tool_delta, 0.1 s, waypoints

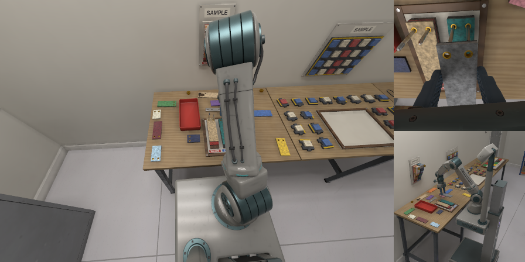R 155 573 498, -5 96 -28, 99 7 9, 47. Base. Head -5 56. Camera 695, 0 83 56, 100 0 0

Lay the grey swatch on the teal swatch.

R502500506500500500490 B501500500 E499500
